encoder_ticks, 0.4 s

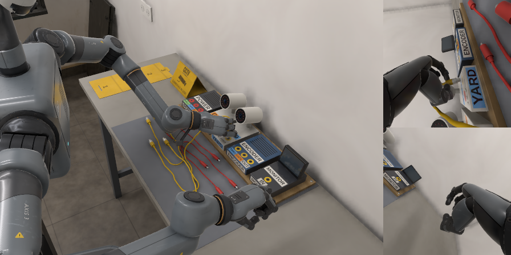R joints -15 96 -13 122 -19 -22 90, 560 -339 210, 56 -14 -82, 80 36 49, 12, tips 17 27 108, 26 66 109, 6 44 75, -13 40 67. L joints 47 50 -84 94 -37 -50 60, 653 113 81, 79 39 -48, -56 78 -28, 2, tips 18 -33 107, 25 -56 109, 6 -45 63, -14 -43 56. Torso joints 727. Base. Camera 251 -788 927, 21 73 -65, 97 -26 1
1878,3135,1897,3436,1826,1795,3068,12,17,27,108,26,66,109,6,44,75,-13,40,67,2583,2621,1096,3123,1624,1477,2727,2,18,-33,107,25,-56,109,6,-45,63,-14,-43,56,727,0,0,2048

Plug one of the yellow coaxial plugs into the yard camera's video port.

1880,3135,1895,3435,1827,1795,3067,12,18,27,108,26,66,109,6,44,76,-13,40,68,2582,2608,1094,3094,1611,1486,2733,0,19,-40,104,24,-49,105,6,-45,63,-13,-42,57,727,0,0,2048
